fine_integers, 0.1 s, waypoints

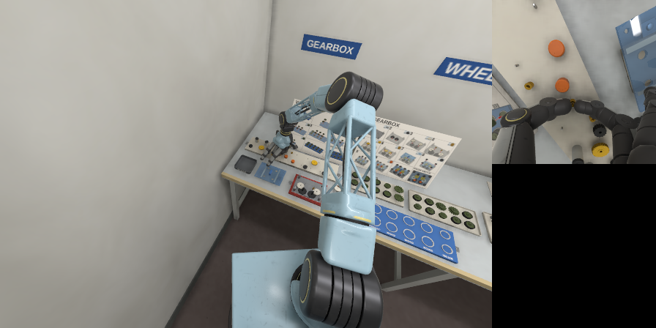R 823 -58 8, -2 3 -100, -52 85 4, 3, tips 0 -16 158, 30 121 160, 0 10 160, -30 120 160. Base. Camera 16 199 930, 63 -3 -78, -5 -100 0
82341,-5806,773,8464,-30107,-578,328,0,-1624,15782,3034,12106,15974,0,1034,15980,-3034,12050,16045,0,0,0

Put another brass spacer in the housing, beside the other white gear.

81990,-5942,2508,8341,-30128,-578,0,0,-1493,15667,3034,11460,16470,0,735,15840,-3034,11423,16534,44,-1,-9
